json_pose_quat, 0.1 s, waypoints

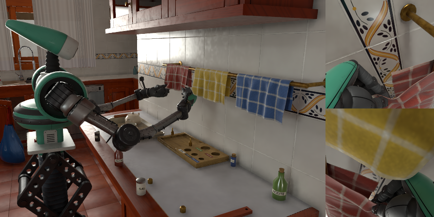R 668 -52 345, 3 95 32, 100 -2 -6, 0, tips 15 45 124, 22 52 126, 5 47 126, -12 47 122, -28 49 109. L 666 157 337, 2 -94 34, -100 0 5, 0, tips 15 -42 125, 21 -50 126, 5 -49 126, -12 -47 122, -28 -49 109. Base. Camera -86 -1313 591, 43 87 -23, 90 -45 -1
{"right": {"position": [0.668, -0.052, 0.345], "rotation": [0.583, -0.431, -0.390, -0.568], "gripper": 0.000, "thumb": [0.015, 0.045, 0.124], "index": [0.022, 0.052, 0.126], "middle": [0.005, 0.047, 0.126], "ring": [-0.012, 0.047, 0.122], "little": [-0.028, 0.049, 0.109]}, "left": {"position": [0.666, 0.157, 0.337], "rotation": [0.590, 0.421, -0.389, 0.569], "gripper": 0.000, "thumb": [0.015, -0.042, 0.125], "index": [0.021, -0.050, 0.126], "middle": [0.005, -0.049, 0.126], "ring": [-0.012, -0.047, 0.122], "little": [-0.028, -0.049, 0.109]}, "base": [0.000, 0.000, 0.000]}

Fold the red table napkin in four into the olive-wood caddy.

{"right": {"position": [0.648, -0.052, 0.350], "rotation": [0.600, -0.506, -0.338, -0.519], "thumb": [0.021, 0.082, 0.102], "index": [0.018, 0.028, 0.115], "middle": [0.005, 0.036, 0.119]}, "left": {"position": [0.647, 0.157, 0.346], "rotation": [0.608, 0.495, -0.336, 0.522], "thumb": [0.020, -0.081, 0.101], "index": [0.018, -0.027, 0.114], "middle": [0.005, -0.036, 0.118]}, "base": [0.000, 0.001, 0.000]}
